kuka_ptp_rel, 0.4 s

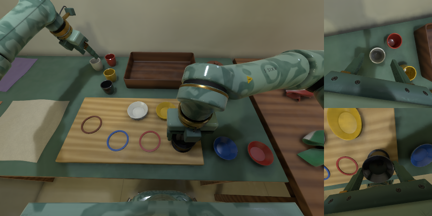R joints 98 26 -87 135 -131 114 -109, 332 -67 75, 0 1 -100, 0 -100 -1, 77. L joints 93 36 -66 51 104 -91 12, 728 342 96, 34 -16 -93, -43 -90 0, 72. Torso joints 218. Base. Head 0 56. Camera 192 0 438, 56 0 -83, 0 -100 0

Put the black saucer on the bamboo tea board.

R: PTP_REL {A1 -0.85, A2 0.29, A3 -1.27, A4 -0.04, A5 -1.20, A6 -0.96, A7 0.20}
R: GRIP(73.3)
